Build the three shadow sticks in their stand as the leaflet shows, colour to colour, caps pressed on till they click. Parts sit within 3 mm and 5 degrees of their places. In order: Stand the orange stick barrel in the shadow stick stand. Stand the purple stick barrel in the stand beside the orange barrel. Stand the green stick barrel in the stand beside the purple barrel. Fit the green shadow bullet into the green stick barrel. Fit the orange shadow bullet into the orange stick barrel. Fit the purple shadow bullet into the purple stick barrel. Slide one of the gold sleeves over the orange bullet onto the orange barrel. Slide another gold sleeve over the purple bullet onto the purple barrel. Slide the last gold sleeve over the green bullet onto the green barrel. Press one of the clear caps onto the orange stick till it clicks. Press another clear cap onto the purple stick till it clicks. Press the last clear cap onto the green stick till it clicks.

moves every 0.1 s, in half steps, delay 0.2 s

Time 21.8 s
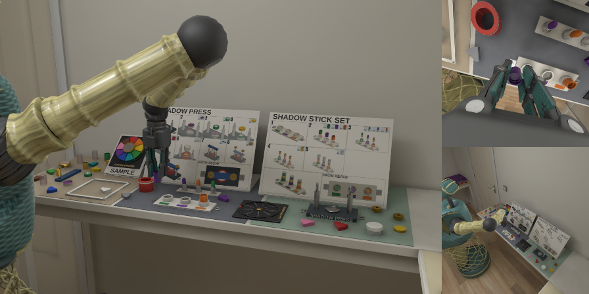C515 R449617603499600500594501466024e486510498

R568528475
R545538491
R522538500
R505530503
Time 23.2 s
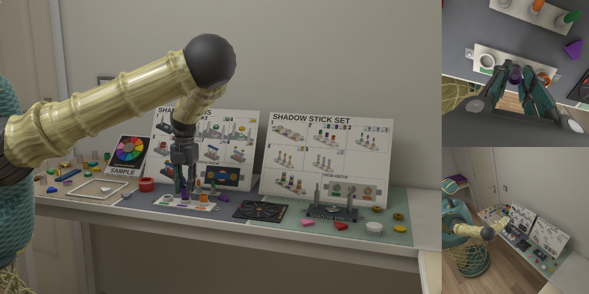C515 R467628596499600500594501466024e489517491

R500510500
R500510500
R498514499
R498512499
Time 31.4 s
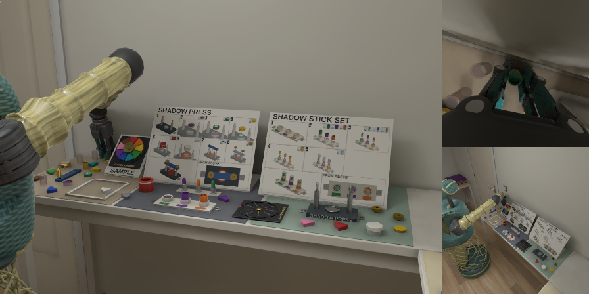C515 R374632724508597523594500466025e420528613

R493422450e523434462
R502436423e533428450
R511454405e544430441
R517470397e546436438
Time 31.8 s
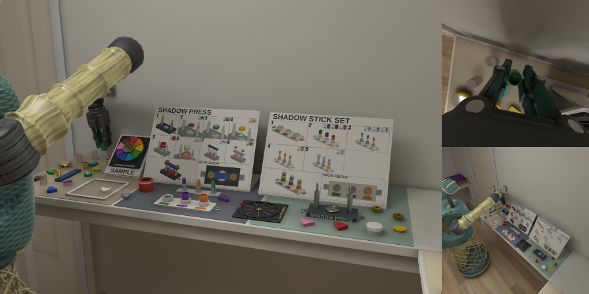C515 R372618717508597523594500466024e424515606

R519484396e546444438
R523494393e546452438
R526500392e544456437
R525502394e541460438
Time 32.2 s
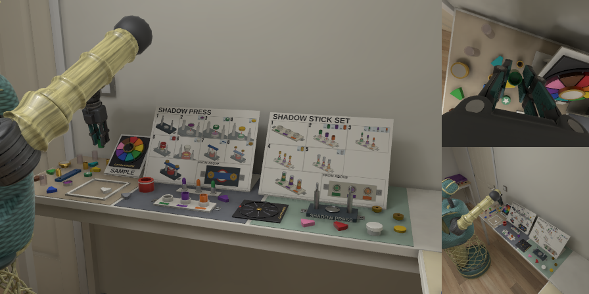C515 R375612695508597524594500466024e434502592

R527502393498500499500e538462436
R532504393e540464432
R534504394e540468432
R536504398e539472430
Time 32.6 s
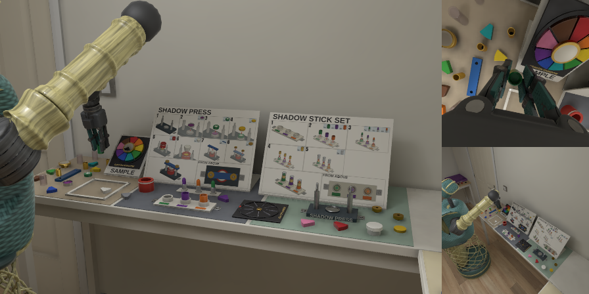C515 R381612672508597524594500466024e443493578

R540504399e539476428
R543504398e539478424
R546504400e541482420
R551506405e542488418
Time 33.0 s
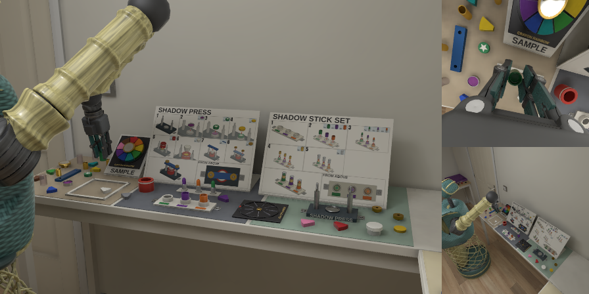C515 R389613650508597524594500466024e451487562

R556504407e545490413
R562504410e545496408
R569504413e545502402
R575506419e546508396
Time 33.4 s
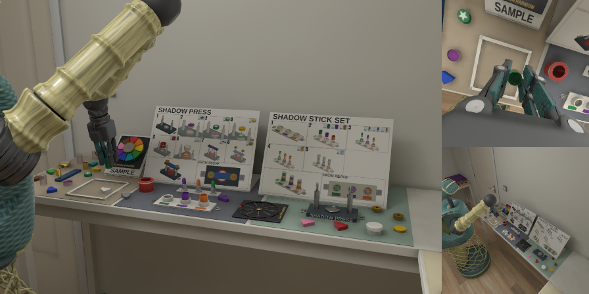C515 R400613630508597523594501466024e460485543

R582506428e544514395
R589506436499500497500e544520392
R596506449e540526395
R599506457e536530399
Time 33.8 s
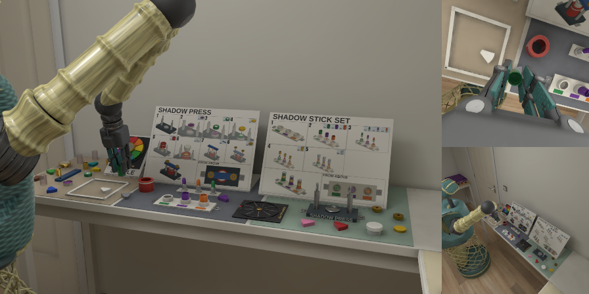C515 R417615613507597523594501466024e471488519

R603510466e532534407
R603516470e528538420
R592532476e525540443
R573544482e523538467
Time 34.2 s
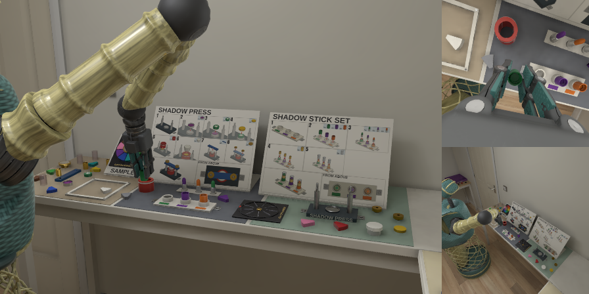C515 R438616604507597523594501466024e478496499

R546544491
R520534496
R503520499
hold
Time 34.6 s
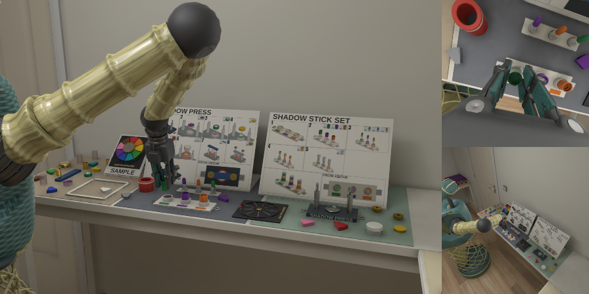C515 R451625601508597523594501466024e482502495

hold
R500498500
hold
hold
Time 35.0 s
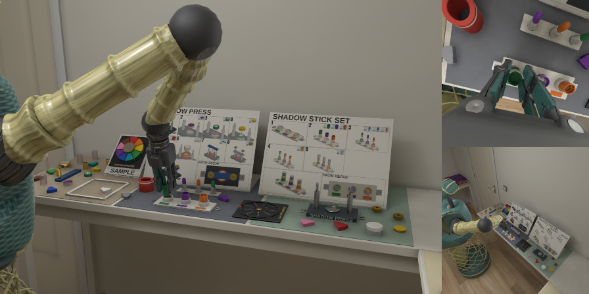C515 R451626600508597523594500466024e482502496

R499498502
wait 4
R500502500
R498506499
R498510499
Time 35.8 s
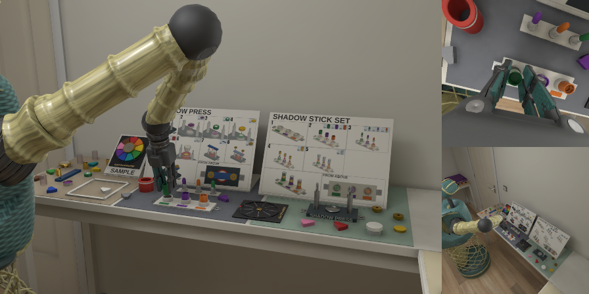C515 R451626601508597523594500466024e482502496

R499510502
R499510502
R500512500
R500512500
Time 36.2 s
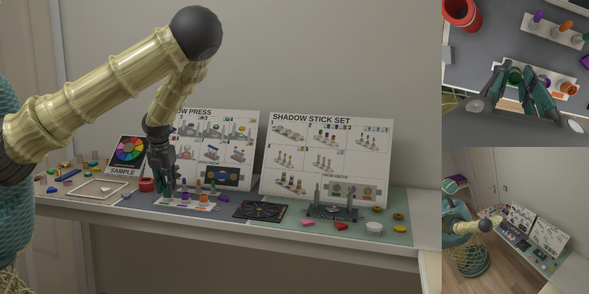C515 R451628601508597523594500466024e482503497

R499512497
R499516497
R500500500500500500500
hold
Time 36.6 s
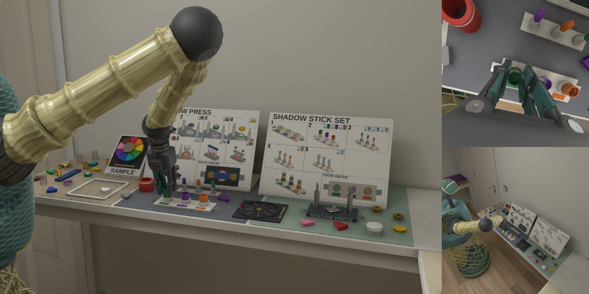C515 R451629601509597524594500466024e483503498

hold
R498500499
hold
hold
hold
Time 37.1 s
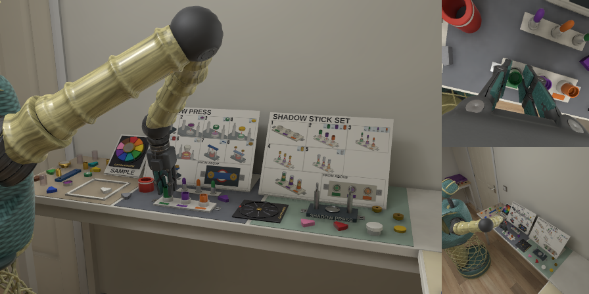C515 R451629601508597524594500466024e482503497

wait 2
R498502499
R498506499
R498510499
R498514499
R498518499
R498498499
hold
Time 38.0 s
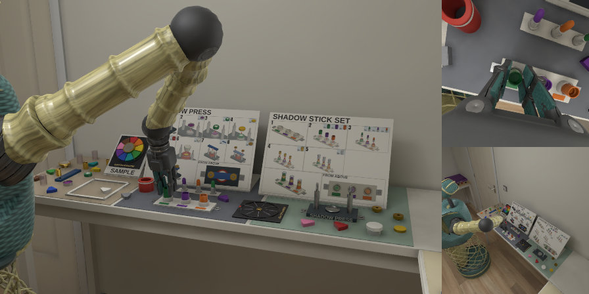C515 R451631601509597523594500466025e483504499

hold
hold
hold
hold
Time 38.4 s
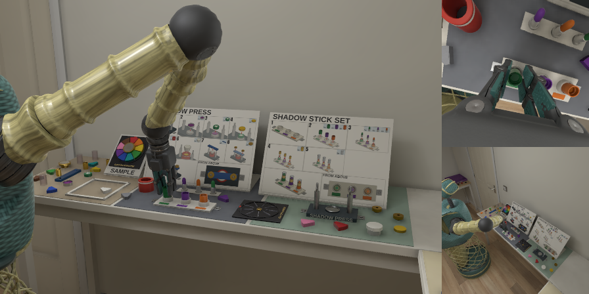C515 R451629601508597523594500466024e482503498

R498498499
R499498497
R499500497
R499504497
